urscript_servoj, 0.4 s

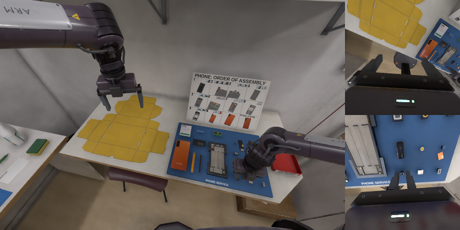R joints 78 80 -113 117 -58 -17 -38, 319 -348 39, 0 0 -100, -33 -94 0, 19. L joints 133 15 -131 88 -64 42 157, 536 111 339, 0 0 -100, 0 -100 0, 110. Torso joints 853. Base. Camera 134 -13 703, 67 -9 -74, -13 -99 0
servoj([1.3540, 1.3939, -1.9796, 2.0404, -1.0180, -0.3035, -0.6684]) # right
rq_move(211) # right
servoj([2.3194, 0.2679, -2.2927, 1.5306, -1.1214, 0.7318, 2.7353]) # left
rq_move(0) # left
set_torso([0.853])
set_base([0.000, 0.000, 0.0000])

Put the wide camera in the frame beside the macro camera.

servoj([1.3331, 1.3754, -1.9873, 2.0212, -0.9894, -0.3107, -0.6741]) # right
set_base([0.000, 0.000, -0.0005])
